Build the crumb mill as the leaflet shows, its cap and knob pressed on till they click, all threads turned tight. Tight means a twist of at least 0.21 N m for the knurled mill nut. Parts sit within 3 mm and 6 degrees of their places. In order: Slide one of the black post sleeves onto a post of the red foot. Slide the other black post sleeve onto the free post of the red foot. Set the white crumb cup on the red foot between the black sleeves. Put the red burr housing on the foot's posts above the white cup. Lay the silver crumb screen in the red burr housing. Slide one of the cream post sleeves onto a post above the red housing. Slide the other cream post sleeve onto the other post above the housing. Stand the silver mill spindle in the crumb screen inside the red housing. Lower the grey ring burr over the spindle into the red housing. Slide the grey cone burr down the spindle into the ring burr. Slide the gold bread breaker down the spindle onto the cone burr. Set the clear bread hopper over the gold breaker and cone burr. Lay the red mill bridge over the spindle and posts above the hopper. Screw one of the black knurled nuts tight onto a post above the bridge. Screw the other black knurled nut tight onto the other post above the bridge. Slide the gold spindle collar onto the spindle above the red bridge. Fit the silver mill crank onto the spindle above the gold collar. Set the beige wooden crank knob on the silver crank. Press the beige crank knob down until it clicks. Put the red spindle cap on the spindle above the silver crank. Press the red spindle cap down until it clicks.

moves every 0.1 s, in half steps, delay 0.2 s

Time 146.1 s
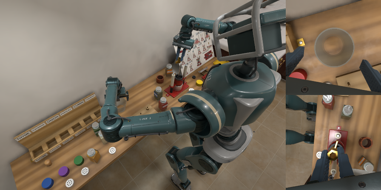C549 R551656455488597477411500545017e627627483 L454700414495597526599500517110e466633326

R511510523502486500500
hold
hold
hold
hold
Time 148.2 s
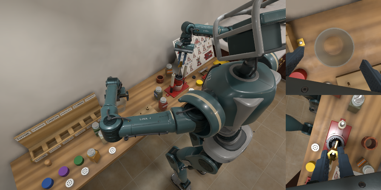C549 R555668458492597477406500534017e632633483 L454700414495597526599500517110e466633326

R500564500
R500558500
R500546500
R500532502
R500518502
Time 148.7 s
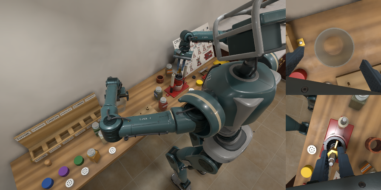C549 R555682458492597476406500534017e634639483 L454700414495597525599500517110e466633326

R500506500
hold
hold
R500502500500500500510
R500502500500500500509
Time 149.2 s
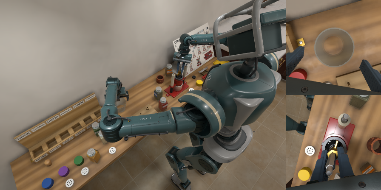C549 R555685458491597476406500534017e634640483 L454700414495597526599500517110e466633326

R500502500
hold
R501486504 L501510506
R503462510 L500528514
R512442516502502500513 L501546518
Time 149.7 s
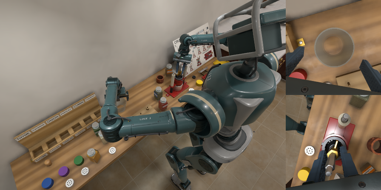C549 R555685458492597476406500534026e634640483 L454701414495597526599500517110e466633326

R527434520502506500500 L498552516
R546434526504510497500 L500544512
R567440533506516497500 L499532506
R580468537507520495500 L499520504
R586508538509522495500 L500508500
